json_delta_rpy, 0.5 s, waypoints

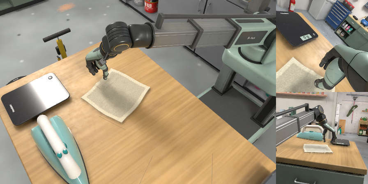R 763 -256 965, -1 5 -100, 32 -95 -5, 38, tips 15 20 125, 21 73 126, 4 73 125, -13 73 122. Camera 1012 311 1605, -38 -49 -78, -79 61 0

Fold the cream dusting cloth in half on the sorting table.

{"arm": {"position": {"x": 3.4, "y": -4.8, "z": -39.7}, "rotation": {"roll": 0.0, "pitch": 0.0, "yaw": -0.9}, "thumb": {"thumb_x": -0.1, "thumb_y": 0.1, "thumb_z": 0.0}, "index": {"index_x": 0.8, "index_y": 0.4, "index_z": -0.2}, "middle": {"middle_x": 0.0, "middle_y": -0.5, "middle_z": 0.4}, "ring": {"ring_x": 0.0, "ring_y": -0.3, "ring_z": 0.0}}}
